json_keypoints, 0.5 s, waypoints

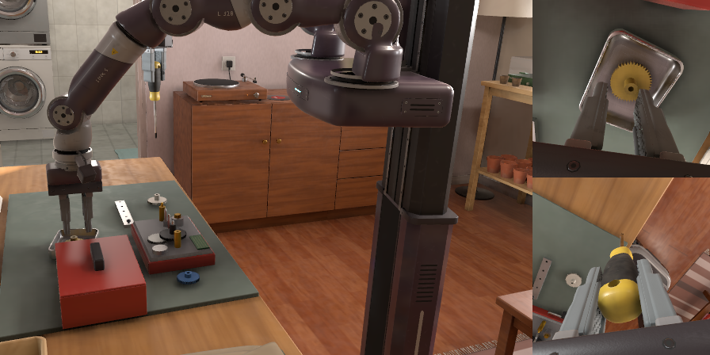R 462 -320 1124, 1 0 -100, -57 -82 -1, 32. L 581 127 898, 1 0 -100, 96 27 1, 28. Base. Camera 352 1134 1331, -13 -94 -31, -99 12 4
{"right": {"points": [460.8, -320.3, 1243.8, 476.9, -298.7, 1123.9, 446.9, -341.6, 1123.6]}, "left": {"points": [579.8, 127.5, 1017.9, 603.9, 133.4, 898.1, 557.7, 120.4, 897.7]}, "base": [0.0, 0.0, 0.000]}

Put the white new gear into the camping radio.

{"right": {"points": [460.6, -321.0, 1244.0, 467.4, -312.6, 1124.0, 456.0, -329.0, 1123.9]}, "left": {"points": [484.6, -42.4, 1021.9, 510.4, -36.8, 902.1, 461.2, -50.6, 901.7]}}
